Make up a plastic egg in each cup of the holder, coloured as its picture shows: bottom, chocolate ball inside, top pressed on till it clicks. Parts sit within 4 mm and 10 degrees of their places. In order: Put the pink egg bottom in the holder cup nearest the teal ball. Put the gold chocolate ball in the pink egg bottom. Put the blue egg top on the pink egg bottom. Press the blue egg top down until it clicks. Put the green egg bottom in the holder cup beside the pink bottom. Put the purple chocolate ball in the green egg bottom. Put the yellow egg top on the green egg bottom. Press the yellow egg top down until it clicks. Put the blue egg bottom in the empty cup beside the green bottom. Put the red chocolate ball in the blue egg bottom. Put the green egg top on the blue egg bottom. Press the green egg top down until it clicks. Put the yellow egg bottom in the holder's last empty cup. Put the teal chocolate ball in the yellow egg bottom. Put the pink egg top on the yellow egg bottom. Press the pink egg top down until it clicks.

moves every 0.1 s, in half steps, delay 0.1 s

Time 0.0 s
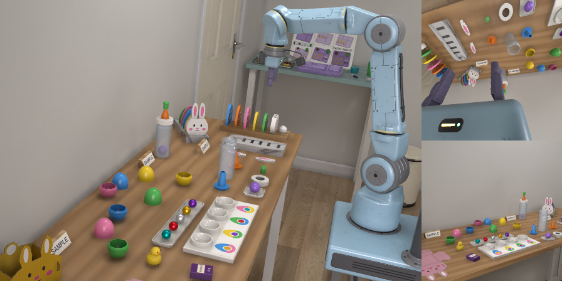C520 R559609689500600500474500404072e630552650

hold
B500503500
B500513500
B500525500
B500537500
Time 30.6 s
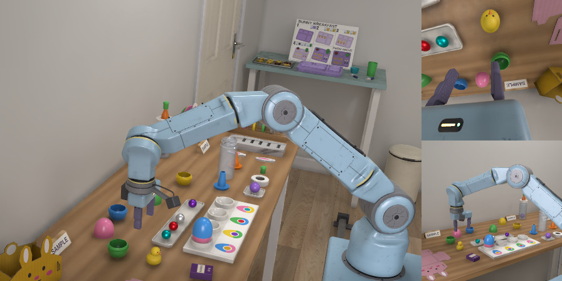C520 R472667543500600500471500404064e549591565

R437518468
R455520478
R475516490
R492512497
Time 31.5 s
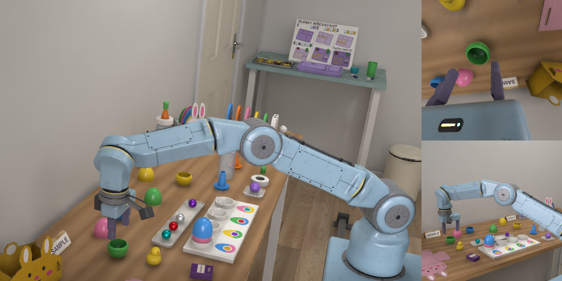C520 R460671538500600500471500404064e539610558

R500518502
R500538502
R502548502
R502544502
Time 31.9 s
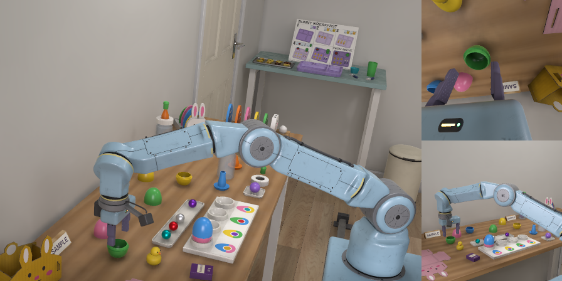C520 R460677538500600500471500404064e538611559

R501532504
R501516506
R501504504
hold
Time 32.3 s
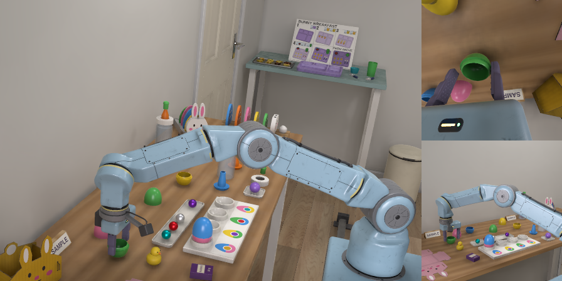C520 R461682539500600500471500404065e537613559

hold
R500500500500500500486
hold
hold
hold
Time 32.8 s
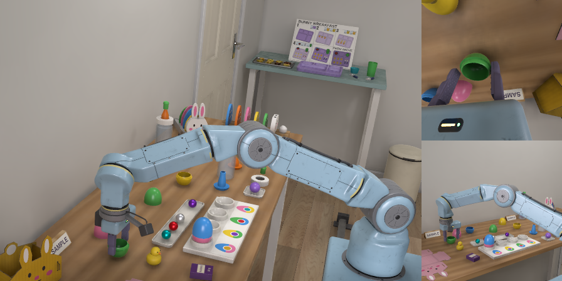C520 R461683539500600500471500404051e537613560

hold
hold
R502482500
R506460503
R522440514
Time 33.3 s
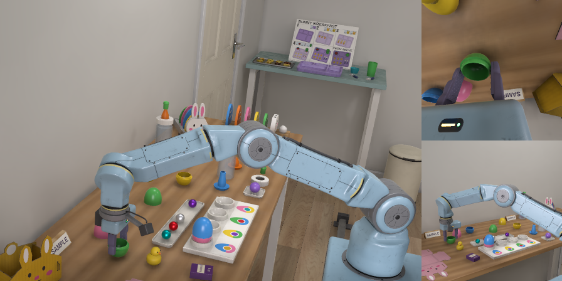C520 R461681539500600500471500404051e538612560

R540434527
R560446541
R570468549
R578482553
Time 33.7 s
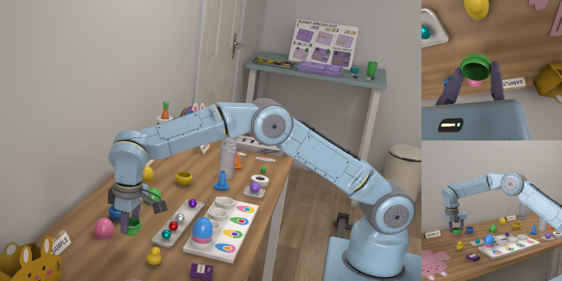C520 R469669544499600500471500404051e545596564

R582490555
R585492558e561432543
R586492556
R586494556
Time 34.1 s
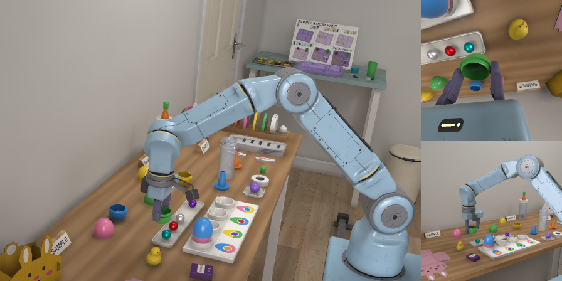C520 R487666556499600500471500404051e559579573

R586494556
R584494556
R582496555
R566510542
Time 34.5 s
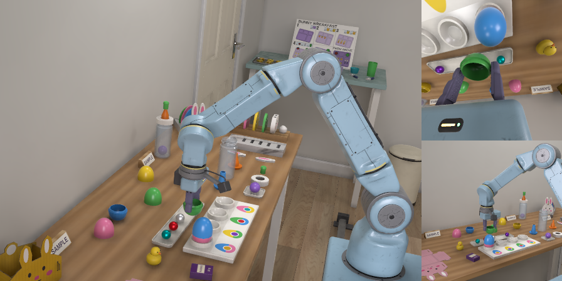C520 R506665569499600500471500404051e573568579

R544524528
R522526516
R509518508
hold
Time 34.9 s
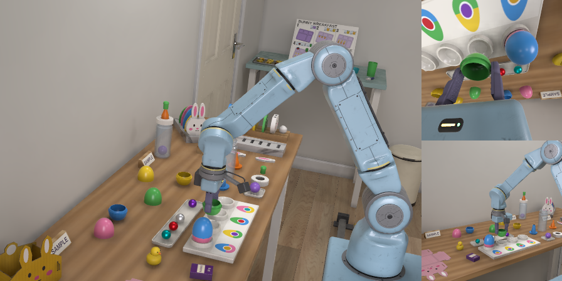C520 R516668576499600500471500404051e578564582

R500502500
hold
hold
hold
R498516498
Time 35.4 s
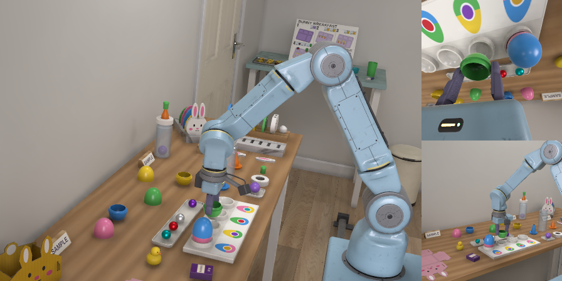C520 R517669576500600500471500404051e578565582

R497534495
R499540496
R500536498
R500526500
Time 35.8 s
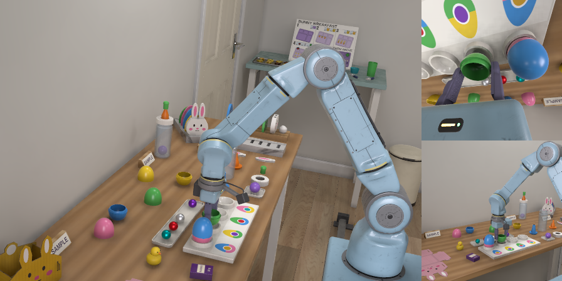C520 R516676575500600500471500404051e574567582

R500514500500500500506
R500506500
R500502500
hold
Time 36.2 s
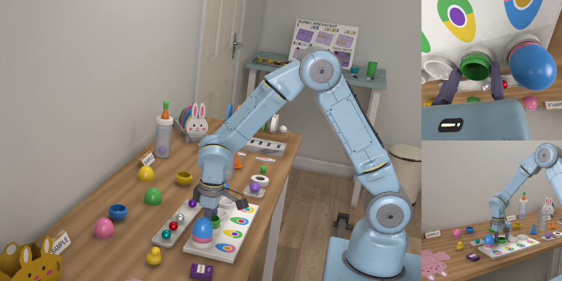C520 R516679575500600500471500404057e572569582

hold
hold
R498498498
R499492496
R498478498
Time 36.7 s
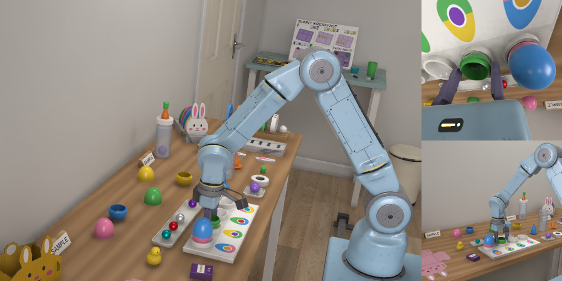C520 R516679575500600500471500404057e572569582

R499466508
R488470543
R474482575500500500477
R469490594500502500500
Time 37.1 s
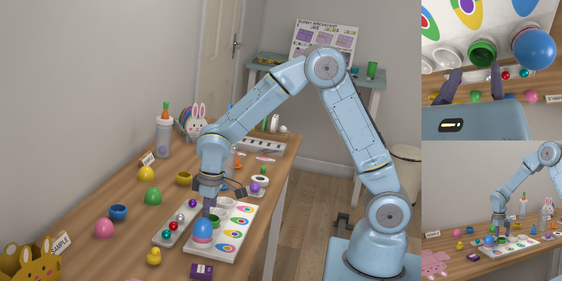C520 R514673581500600500471500404057e575567583

R471494594500502500500
R469494594500502500500
R469498592
R477504571
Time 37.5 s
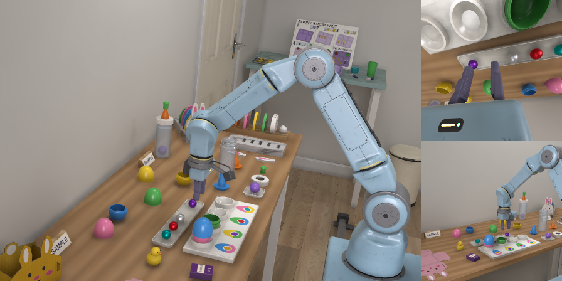C520 R507671604500600500470500405034e571571595

R485512548500502500500
R491514527
R496514509
hold
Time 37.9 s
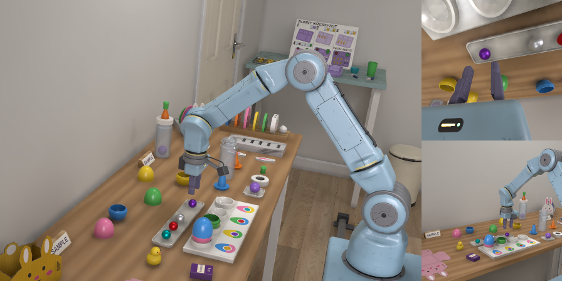C520 R504674611500600500469500405034e569574599

R500502500
hold
hold
hold
R500516500
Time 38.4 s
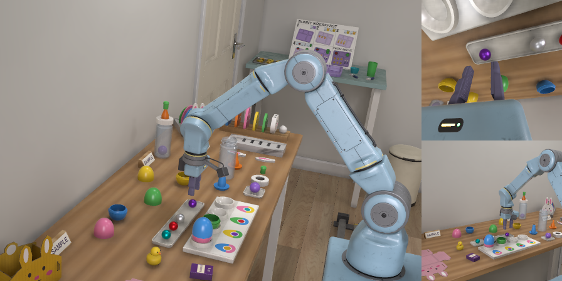C520 R504674611500600500469500405034e569574599

R500534502
R500544502
R500540502
R501526504
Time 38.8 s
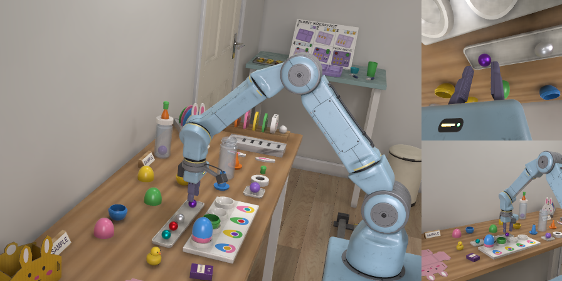C520 R504680612500600500469500405034e566577600

R501512506
R501504504
hold
hold
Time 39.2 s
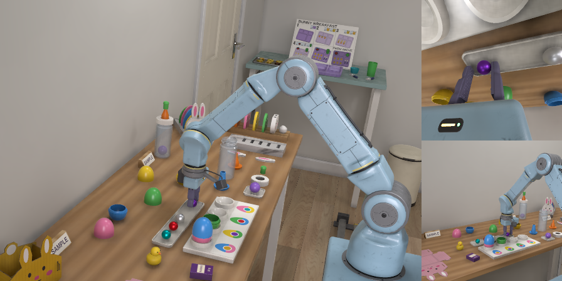C520 R504684612500600500469500405034e564579601

R500500500500500500490
hold
hold
hold
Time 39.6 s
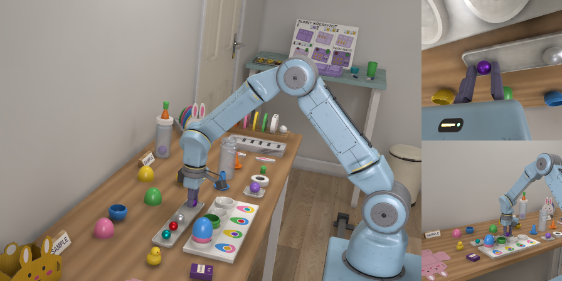C520 R504684612500600500469500405024e564579601

hold
hold
R500480498
R503458494
R511440473500498500500
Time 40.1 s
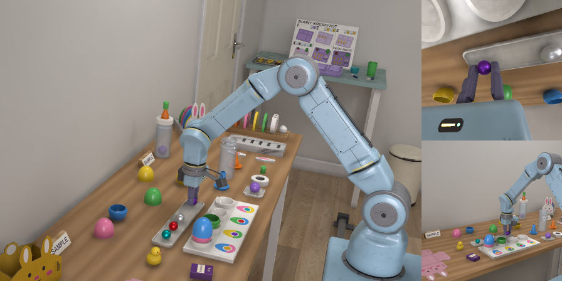C520 R505681612500600500469500405024e565578601

R519434449
R529446426500498500500
R534466413
R537478405
